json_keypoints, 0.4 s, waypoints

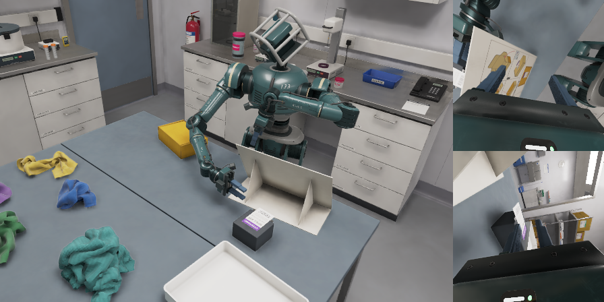R 587 57 119, 32 94 -9, 3 9 100, 30. L 366 24 262, 0 -22 -98, -100 -4 1, 89. Base. Camera 1676 433 1028, -78 -33 -53, -41 91 4
{"right": {"points": [548.9, -56.4, 130.1, 586.2, 54.8, 94.3, 587.5, 59.1, 144.3]}, "left": {"points": [365.7, 50.2, 379.5, 311.3, 21.4, 262.9, 420.6, 26.3, 262.0]}, "base": [0.0, 0.0, 0.000]}

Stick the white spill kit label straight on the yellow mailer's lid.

{"right": {"points": [552.7, -38.4, 128.2, 590.5, 72.6, 92.3, 591.8, 77.0, 142.3]}}
